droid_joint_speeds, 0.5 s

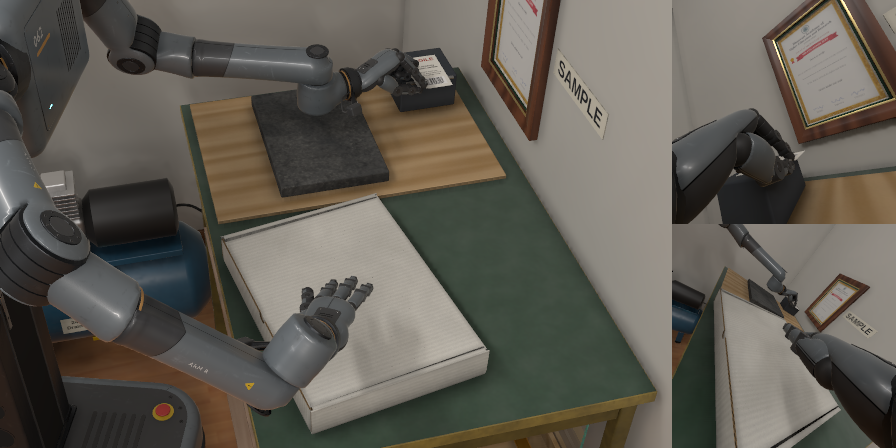R joints 56 71 -96 75 -9 48 61, 552 -260 943, 7 24 -97, 19 95 25, 27, tips 59 103 74, 33 140 101, 6 153 102, -22 144 97. L joints 7 24 0 81 112 31 -70, 669 457 933, 76 27 -59, -39 -53 -75, 0, tips 17 -38 123, 24 -50 125, 6 -44 73, -13 -40 64. Torso joints 780. Camera 651 -1255 2077, -6 74 -67, 100 9 0

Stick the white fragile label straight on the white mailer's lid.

[0.00, 0.01, 0.00, 0.01, 0.00, 0.00, 0.00, 0.73, 0.000, 0.000, 0.000, 0.000, 0.000, 0.000, 0.000, 0.000, 0.000, 0.000, 0.000, 0.000, -0.07, 0.08, 0.03, 0.23, 0.32, 0.04, -0.29, 1.00, 0.000, 0.000, 0.000, 0.000, 0.000, 0.000, 0.000, 0.000, -0.011, 0.000, 0.000, -0.010, 0.000]
